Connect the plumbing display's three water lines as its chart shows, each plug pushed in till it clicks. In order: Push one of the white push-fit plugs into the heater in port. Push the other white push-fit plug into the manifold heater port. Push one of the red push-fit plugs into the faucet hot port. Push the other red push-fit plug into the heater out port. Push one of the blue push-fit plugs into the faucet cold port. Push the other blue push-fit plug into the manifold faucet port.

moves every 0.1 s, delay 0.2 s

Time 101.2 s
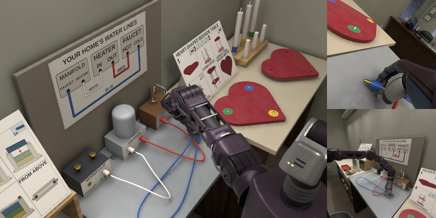C540 R533760517504599512597499474012t512527604i520551605m506551605r492533550l482533545e523674466

R498481502502491500500
R498480504503486500500
R497481505503482500500
R496485506503481500500r499501499l500501499
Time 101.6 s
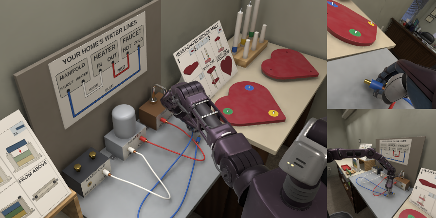C540 R533754518503599514598500481012t512527604i520551605m506551605r492534548l482534544e523666466

R496488508504480500500
R496491509504480500500
R496493509504480500500
R495495509504480501500
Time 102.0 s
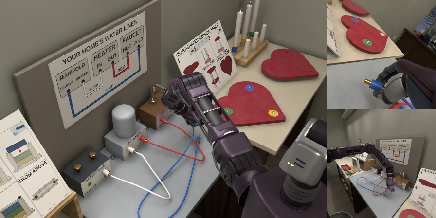C540 R531749521498598519600500507012t512527604i520551605m506551605r491535547l482535543e523658464

R494497509504480501500
R494498509504480501500
R494499510503480501500
R494501510503480502500
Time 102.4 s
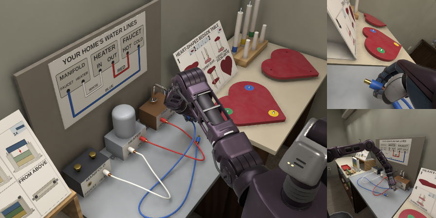C540 R529747525492597522594500533012t512527604i520551605m506551605r491535547l482535543e522655463

R494502510504481502500
R494503510504481502500
R494505510503482502500
R494506509502484502500
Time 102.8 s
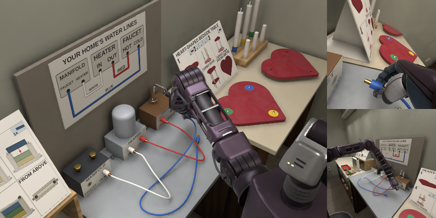C540 R526748530484596524582500557012t512527604i520551605m506551605r491535547l482535543e520655462

R494506507502487502500
R494505505501491502500
R496505503
R496504502
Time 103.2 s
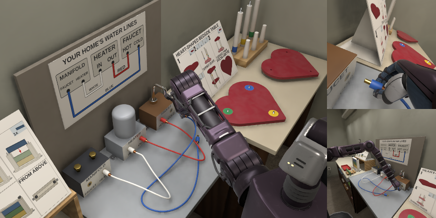C540 R523751534477595522569500572012t512527604i520551605m506551605r491535547l482535543e518659462

R498502500501499500500
hold
hold
hold
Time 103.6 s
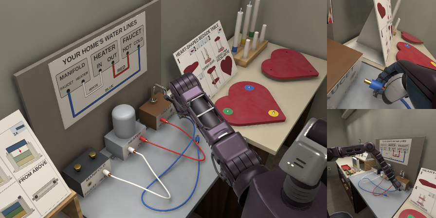C540 R522752535475595521567501574012t512527604i520551605m506551605r491535547l482535543e518661462

R497499501
R494499504500500499500
R491499506499500499500
R491499505
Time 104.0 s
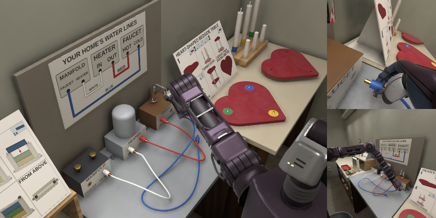C540 R521752535475594522567501574012t512527604i520551605m506551605r491535547l482535543e519661463

R492499505
R493499504
R493499503
R494499502
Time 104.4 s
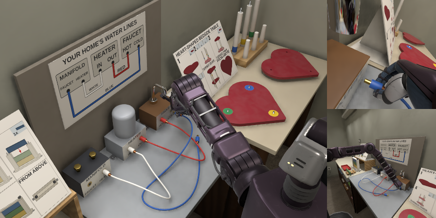C540 R518752538476595520567501574012t512527604i520551605m506551605r491535547l482535543e521663464

R495499502
R497499501
hold
hold
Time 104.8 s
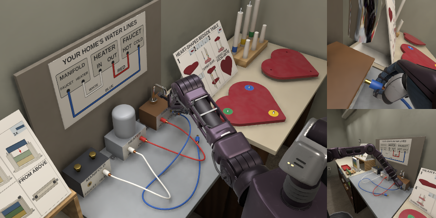C540 R516752539476595520567501574012t512527604i520551605m506551605r491535547l482535543e522664465

R497499500t506534482i497482492m498483491r500501500
R496499501t508544470i496475488m498477486
R493499502t509544468i497475487m498477485
R492500502t510544468i498474486m498476485
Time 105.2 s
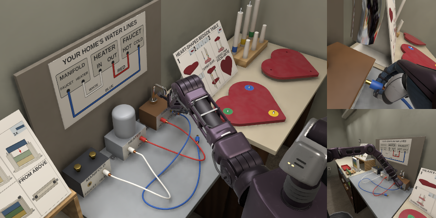C540 R515752540476595520567501574011t511527604i517551605m506550605r491536547l482535543e522664465

R489500502500500500500i496474486
R488500501t510543469
R486499501
R486499501
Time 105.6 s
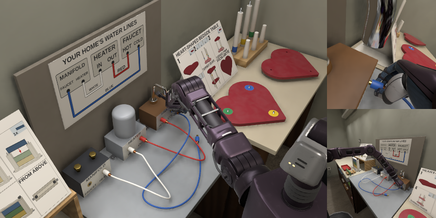C540 R514752540478595520567500574010t511529603i520551605m505551605r491536547l482535543e523666465

R486499501
R487498501
R488498500
Rt512539471
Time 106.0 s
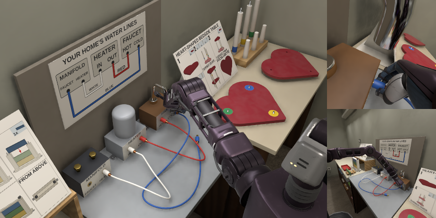C540 R513752541478595520568500573008t508531602i520553606m505551606r491536547l482535543e523667465

Rt511534474i494470485m499480487
hold
hold
R493492501
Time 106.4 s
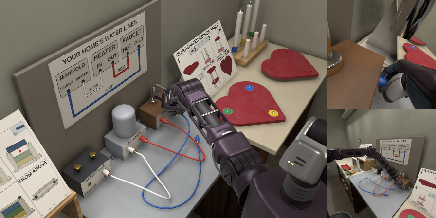C540 R511755541478596519568501574000t509539600i520552606m505545603r491536547l482535543e522668465

R491495502
R491496502
R490497503
R491497502
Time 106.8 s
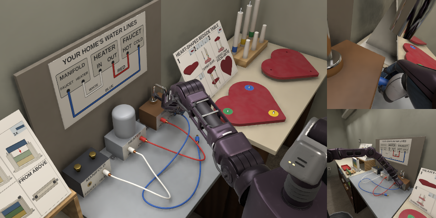C540 R511755541478595520568501573000t509539600i520551606m504544603r491536547l482535543e522669466

hold
hold
R490497502
R489498503
R488498503
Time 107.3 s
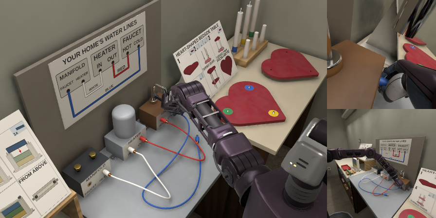C540 R511755541478595520568500573000t509539600i520550605m504544603r491536547l482535543e522670466

R487498503
R487498502
R486499501
R487499502
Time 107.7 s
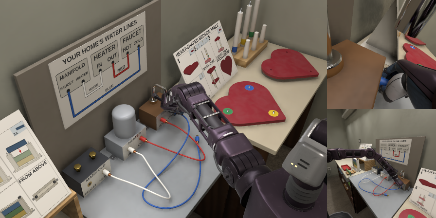C540 R511755541479596520568500573000t509539600i519549605m504544603r491536548l482535543e522671466

R488500503
R489499504
R489498504
R488498503
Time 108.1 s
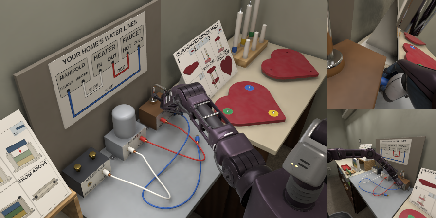C540 R511755541479596520568500573000t509539600i519549605m504543603r491536548l482535543e522672466

hold
hold
R494499500500499501500t510533475i496475487r500500499
R500499498500500500500t508524486i497482492m500489493r500499501l500500501
R501499498t504499501i500499499m500505500r500499504l500499502
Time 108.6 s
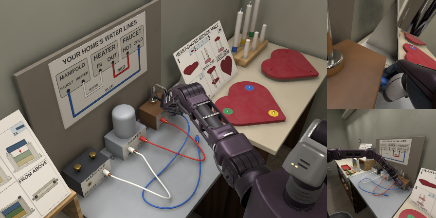C540 R511755541479596520568500573000t509539600i519549605m504543603r491536547l482535543e522672466

R500499498t502480504i500512500m501517502r500498507l501498506
Rt501477504i498515501m501521503l500499504
R500498498t500478503i499514501m501514502r500500504
R504498496t500491500i499510500r500500503l500500501
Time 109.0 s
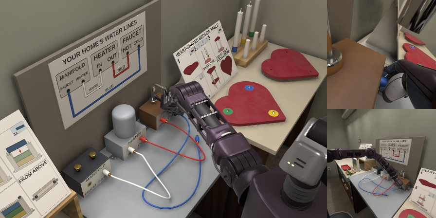C540 R511756541479596520568500573020t513525604i520557605m505557605r492534553l482533548e522670466

R509499493t500498500i499502500r500500503
R511499490t500501500i500498500r500500501
R510499490l500500501
R507499492r500500499
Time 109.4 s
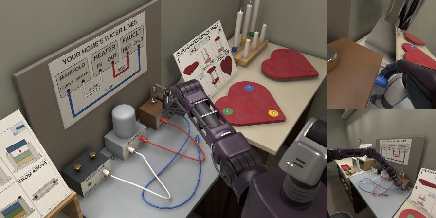C540 R514756539479596520568500573035t513516604i519564605m505562605r492534556l482533549e522668465

Ri500499500
hold
hold
hold
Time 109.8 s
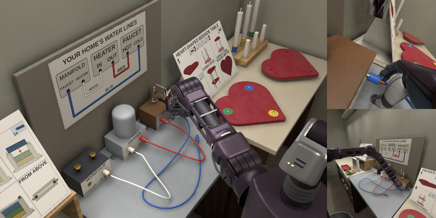C540 R516755538479596520568500573033t513516604i520562605m505562605r492534556l482533549e522666465

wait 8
R499497501499499498500
R498494503498499497500
R498491504497499496500
R498491504497498496500
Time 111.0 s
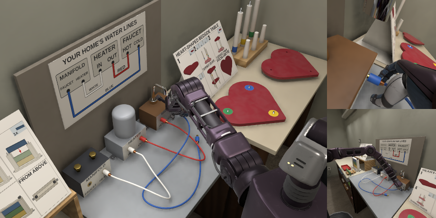C540 R515755539481596519568499574033t513516604i520562605m505562605r492534556l482533549e522666465

R498493503498498497500
R499495501499499498500
hold
hold
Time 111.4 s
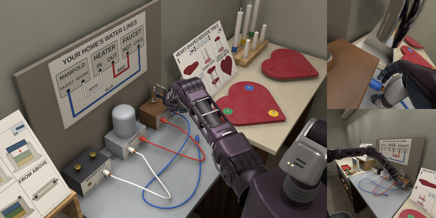C540 R515752540484598515566499575033t513516604i520562605m505562605r492534556l482533549e523666466

hold
Rt500505500i500495500m500495500l501499501
hold
Rt500505500i500495500m500495500
Rt500504500i500495500m500495500
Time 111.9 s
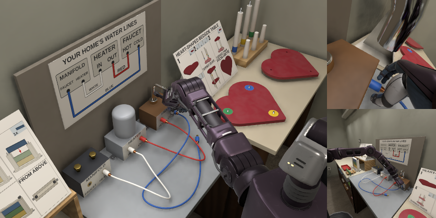C540 R515752540485598515566499575026t513520604i520558605m505559605r492534556l482533550e523666466

Rt500504500i500495500m500495500
Rt500504500i500495500m500495500
Rt500504500i500495500m500495500
Rt500499500i500495500m500495500
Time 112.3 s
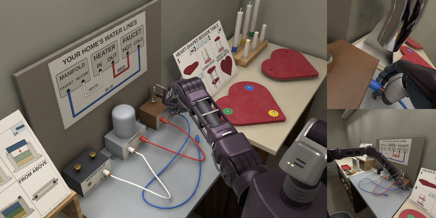C540 R515752540485598515566499575017t513524605i520553605m505553605r492534556l482533550e523666466

Rt500499500i500500499m500495500
Rm500494500
R499500498t500506499i500496499m500498499
Rt501515496i499491499m500495497r500500498l500500498
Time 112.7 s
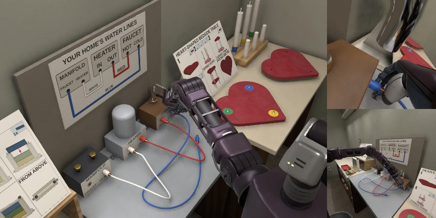C540 R515752540485598515566499575015t513523605i520552605m505548606r492534556l482533550e523666466

Rt501516495i499491498m500495496
Rt501517495i498491497m500493496r500500497l501500498
Rt502517494i498490496m499492496l501500498
Rr500500498
Rm499493496r500500498l500500498
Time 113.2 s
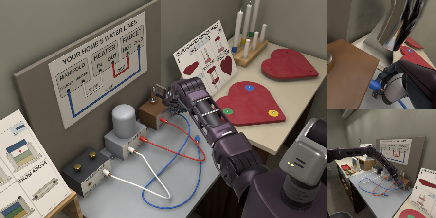C540 R515752540485598515566499575011t513525604i520550606m505548605r492534553l483533547e523666466

Rr500500498l500500498
hold
Rt502518494r500500498l500501498
R499498498i498489496r500500498
Rt502519494m500492497
Rr500501498l500501499
Rt502520493i498488496m500491496
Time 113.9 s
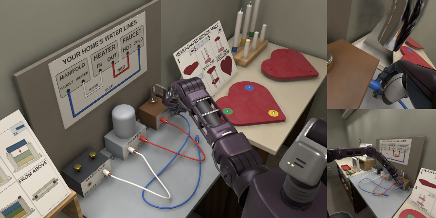C540 R515752540485598515566499575011t513526604i520550606m505548605r492534548l482534544e523666466

Rt503522492i497487495m500491495l500501499
Rt503523491i497486495m500490495r500501499
Rt505535482i496480491m499484491
R497499499t508545469i495473485m498478485r499501500
R495499500
R493499500t508546468i494471484m498477485r500501500
R491499501m498476484
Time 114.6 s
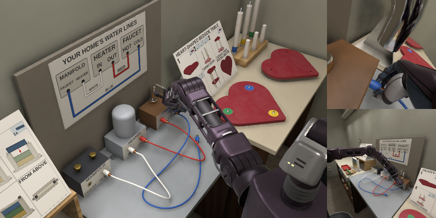C540 R514752540485598515566499575009t512527604i520550606m505547605r491535547l482535543e523667466

R489499501
R488500501
R487500501
R486499501t509544468i494471485m498475483
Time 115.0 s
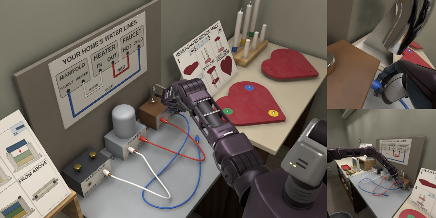C540 R514752541486598515567498574009t512528604i520551606m505548606r492536547l482535543e523668466

R486499501
R486499501
hold
hold
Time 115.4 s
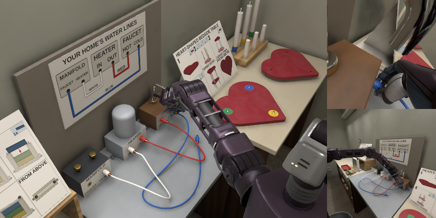C540 R513752540487598515567498574009t511530603i520552607m504550606r492536547l482535543e523669466

hold
R493498500
R499499499
R503499498
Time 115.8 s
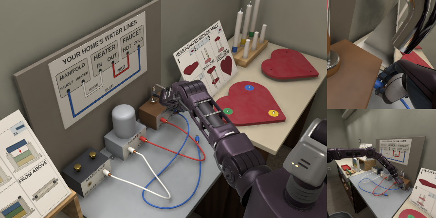C540 R513752540486598515567498574008t511531603i520553607m504550606r492536547l482535543e523669466

R505499496
hold
hold
hold
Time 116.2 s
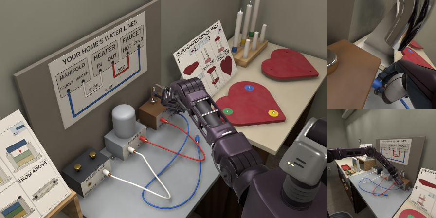C540 R513752540484598515566499575008t513530603i521553607m505550606r492536547l482535543e523666465

R501498498t503525488i497483494m499486493
R501498498t499500500i499500500m500500501
R501498498t500498500i499502500m500502500
R501497498t500497499i499504499m500504499
R503493496t500492500i500510499m500510499r500500501l500500501
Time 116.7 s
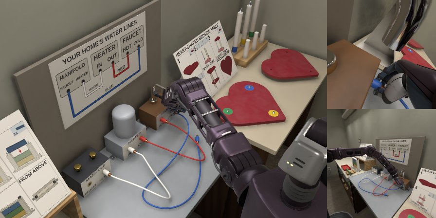C540 R514752540484598515566499575012t513528604i521554607m505550607r492536547l482535543e523666466

R505486494500501500500t500487500i499510498m500513498r500499504l501498502
R510476488500505500500t500490501i499506499m500508499r500499503l500498504
R514468482500511500500t500496501i500501500r500499505l500499503
R518469472500518500500i500499500r500499504l500500502e495463488
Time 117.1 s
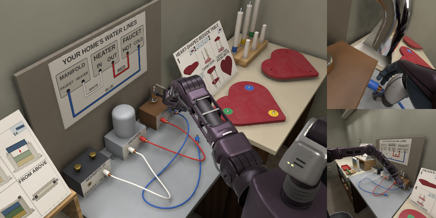C540 R515749539485598515567499574032t513518604i520563605m506562605r492535550l482534544e523660465

R520476464500524500500m500499500r500499504l500500501e491468486
R521487457500527501500i500499500l500500501
R521496452500528501500l500500501
R521504448500529500500l500500501
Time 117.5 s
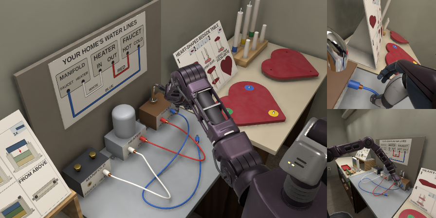C540 R523738529488597519583499555034t513516605i520563605m505562605r492534554l482533547e520647459

R520509446500528500500l500500501
R518513447500527500500l501500502
R516515452500525500500
R512517462500521500500
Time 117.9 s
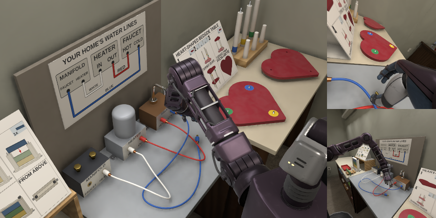C540 R531740509495597523598500522033t513516605i520562606m505562605r492534555l482533548e516642455

R509516473500516500500e493511501
R505513484499511500500e493512501
R503509492499507500500e495510501
hold
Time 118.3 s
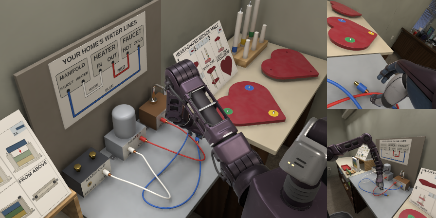C540 R536746496501597525600500496033t513516605i520562606m505562605r492534555l482533550e513645454

R500501498500501500500
hold
hold
hold
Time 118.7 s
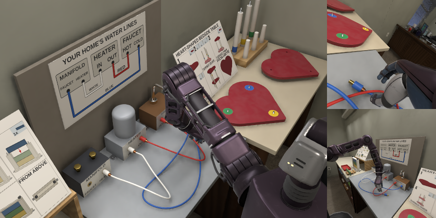C540 R536748495502597524600500492033t513516605i520562606m505562605r492534555l482533550e513646454

hold
hold
R501500500
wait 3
R500501503t500504500i500496500m500496500
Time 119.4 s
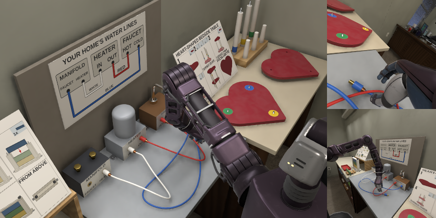C540 R536748495502597524600500492033t513516605i520562606m505562605r492534555l482533550e513646455

R501502508t500513498i499493499m500495499l500500499
R502506516t499504500i500496500m500497500l500500501
R503510523t501515496i499491498m500493498r500500499l500500499
R503515525t500496501i500501500m500500501r500500501l500500501
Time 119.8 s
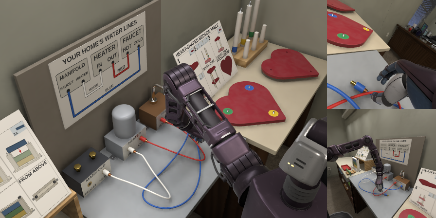C540 R537749499502597524600500492021t513524604i519557605m505558604r492534555l482533550e514648456

R503518522
R502520516501500500500r500500501
R502520509
R501516504
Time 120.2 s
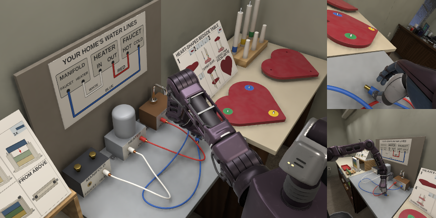C540 R538756508502597523600500491023t513522605i519557605m505557605r492534556l482533550e517658461

R500511501
R500505498
R500501497
R499501494
